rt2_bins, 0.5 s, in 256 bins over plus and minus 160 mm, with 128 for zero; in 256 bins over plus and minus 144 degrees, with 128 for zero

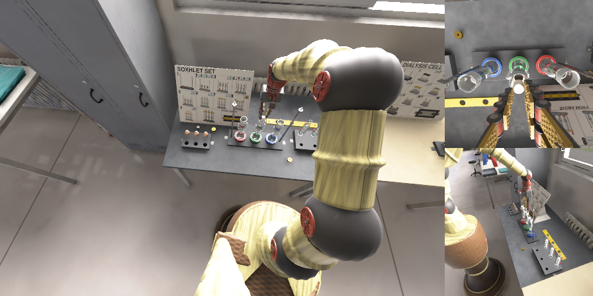R 606 158 1002, 0 0 -100, -19 98 0, 19. Base. Camera 36 211 1736, 40 12 -91, 29 -96 0

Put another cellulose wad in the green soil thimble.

0 129 128 127 128 128 128 226 128 128 128
